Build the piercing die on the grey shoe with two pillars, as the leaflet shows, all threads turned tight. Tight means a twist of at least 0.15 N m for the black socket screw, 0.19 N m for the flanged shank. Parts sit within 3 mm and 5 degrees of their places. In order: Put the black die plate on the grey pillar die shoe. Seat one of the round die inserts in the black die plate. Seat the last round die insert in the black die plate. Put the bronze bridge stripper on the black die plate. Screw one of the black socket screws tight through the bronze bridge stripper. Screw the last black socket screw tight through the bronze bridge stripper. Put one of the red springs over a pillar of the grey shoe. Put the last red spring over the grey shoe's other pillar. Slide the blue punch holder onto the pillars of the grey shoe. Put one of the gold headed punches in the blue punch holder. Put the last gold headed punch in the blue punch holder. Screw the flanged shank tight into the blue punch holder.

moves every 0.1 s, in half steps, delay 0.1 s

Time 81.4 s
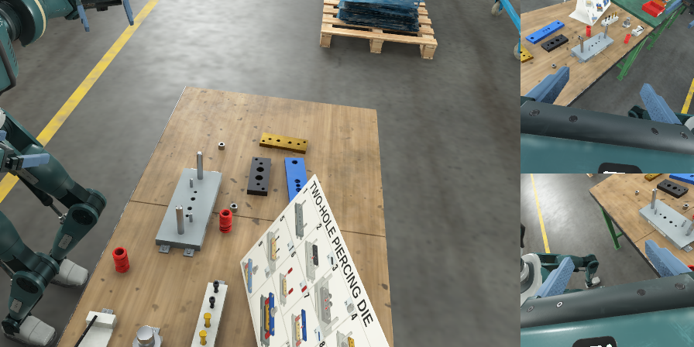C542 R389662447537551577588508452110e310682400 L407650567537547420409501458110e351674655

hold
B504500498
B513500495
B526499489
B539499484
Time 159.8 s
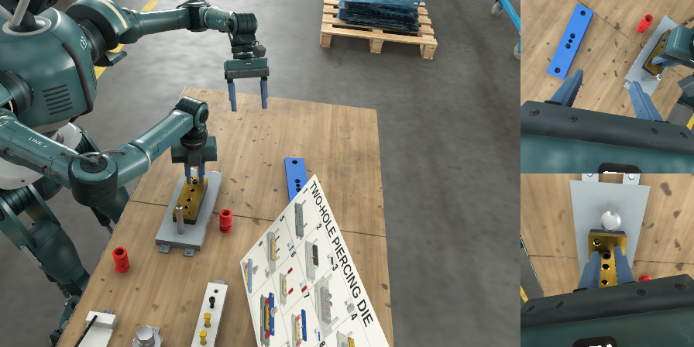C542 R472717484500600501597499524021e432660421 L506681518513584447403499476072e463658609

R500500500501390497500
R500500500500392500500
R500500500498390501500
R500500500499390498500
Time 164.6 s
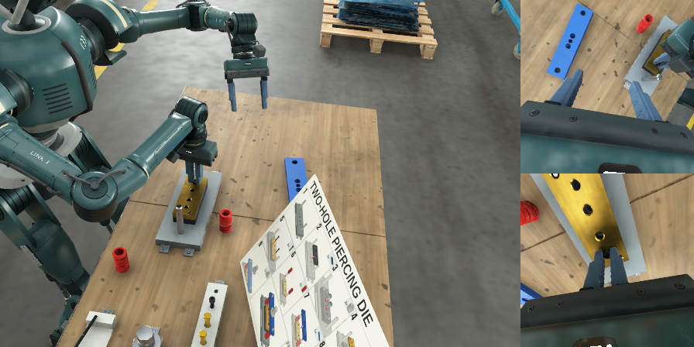C542 R472717485501600501405500531010e429675424 L506681518513584447403499476072e463658609

R501500497500492500510
R501500497500452500500
R500500500500412500500
R501500502499394498500
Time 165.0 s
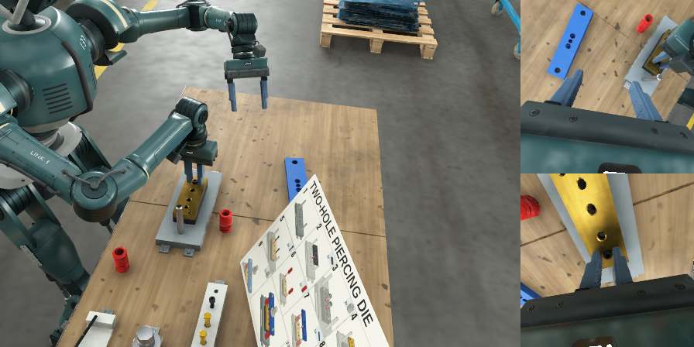C542 R472717484501600501401500516020e429674423 L506681518513584447403499476072e463658609

R500500500499392498500
R500500500500390500500
R500500500500390500500
R500500500499390498500
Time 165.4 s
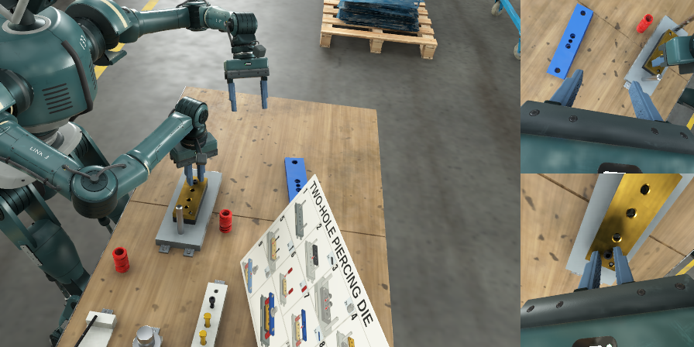C542 R472717484501600501421501439020e430670422 L506681518513584447403499476072e463658609

R500500500499392498500
R500500500500392500500
R500500500500392500500
R499500498500390500500
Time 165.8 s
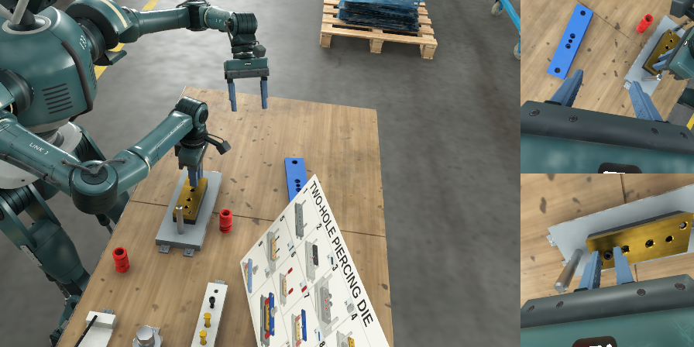C542 R472717485501600501492501400020e431666421 L506681518513584447403499476072e463658609

R500500500500390500500
R500500500499392498500
R500500500499390498500
R500500500500390500500e501494497
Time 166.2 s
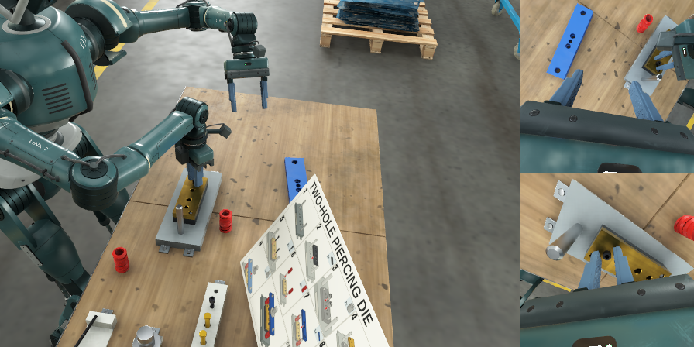C542 R472717484501600500569500427020e431663421 L506681518513584447403499476072e463658609

R500500500500392500500
R500500500500390500500
R500500500500390500500
R500500500500390500500
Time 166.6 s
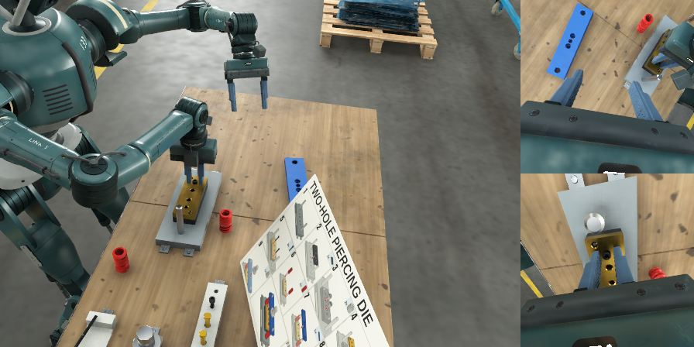C542 R472717484501600501600499502020e431661421 L506681518513584447403499476072e463659609

R500500500500390500500
R500500500500390500500
R500500500500390500500
R500500500499392498500
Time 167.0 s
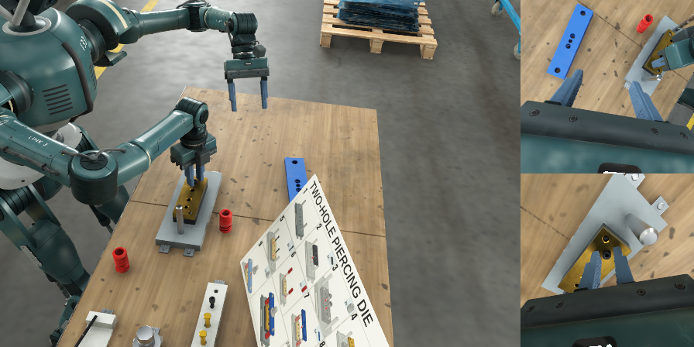C542 R472717484500600501565499576020e432659421 L506681518513584447403499476072e463658609

R500500500501390497500
R500500500500390500500
R500500500500398500500
R500500500500436500500
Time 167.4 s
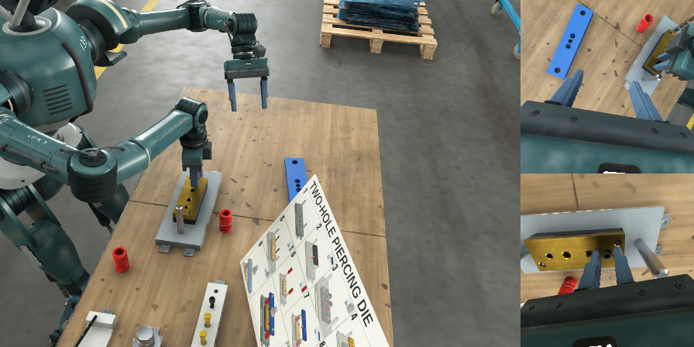C542 R472717484501600501488499599020e432657420 L506681518513584447403499476072e463658609

R500500500500476500500
R500500500
hold
R500500500500510500479
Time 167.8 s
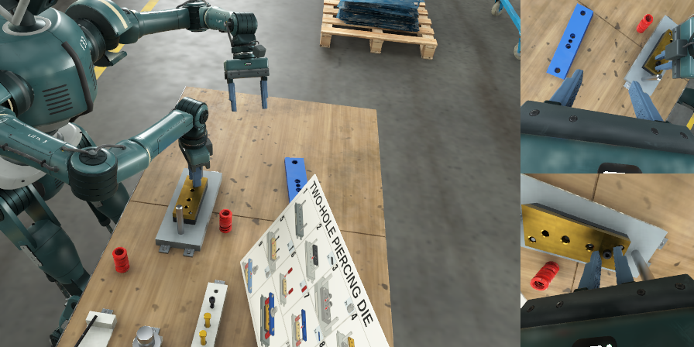C542 R472717485501600501460499592020e432657420 L506681518513584447403499476072e463658609

R500500500500548500500
R500500500500588500500
R500500500501606502500
R500500500501610502500
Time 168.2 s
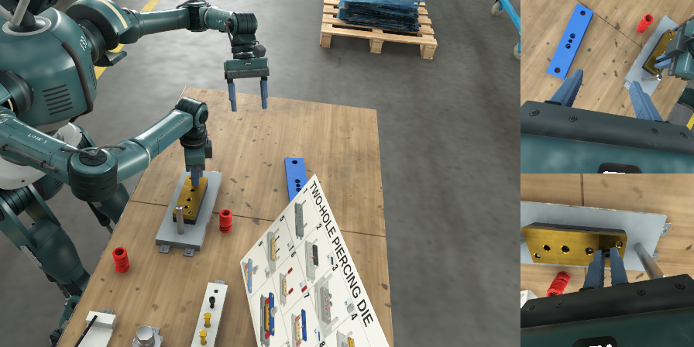C542 R472717484501600501494499600010e432657420 L506681518513584447403499476072e463658609

R500500500500610500500
R500500500500608500500
R500500500501610502500
R501500502501610502500e498514501
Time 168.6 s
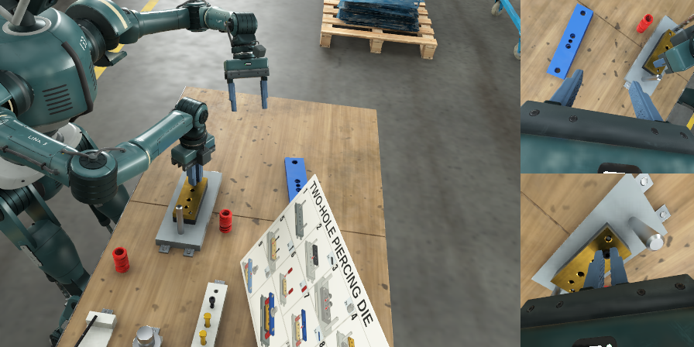C542 R472717484501600501570499572010e432659420 L506681518513584447403499476072e463658609

R501500502500608500500
R501500502500608500500
R501500502500608500500
R501500502502604499500
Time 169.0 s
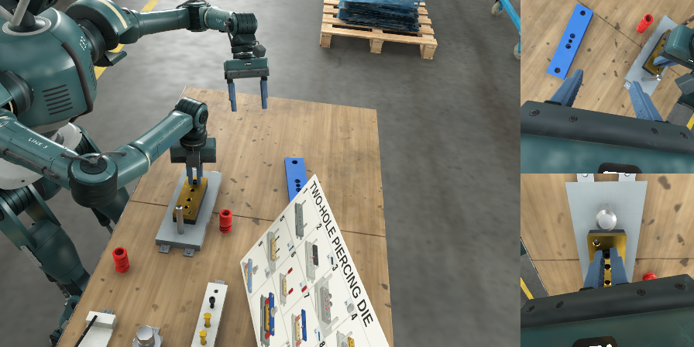C542 R472717484500600500600500496010e431661421 L506681518513584447403500476072e463658609

R501500502502578499500
R504500502500550500500
R504500502500540500500
R504500502502538499500
